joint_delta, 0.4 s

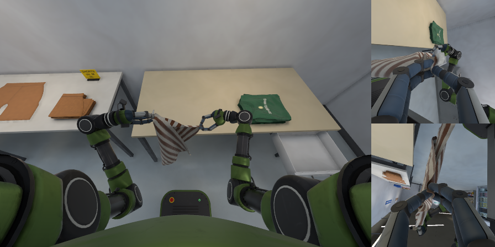R joints 11 5 105 69 -83 167, 495 -94 1058, -20 79 -57, -88 -40 -24, 0, tips 0 -9 144, 12 0 145, -12 3 146. L joints 28 1 127 109 -98 112, 450 159 1223, 35 -81 -47, -16 -54 82, 0, tips 0 5 142, 12 -7 145, -12 -5 143. Torso joints 722. Base. Head 0 57. Camera 103 1 1714, 54 0 -84, 0 -100 0

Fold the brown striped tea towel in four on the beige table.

R503469594465520490500t500528483i500480488m500477487 L562425438465470362500t500479487i500517491m500516492 E499500
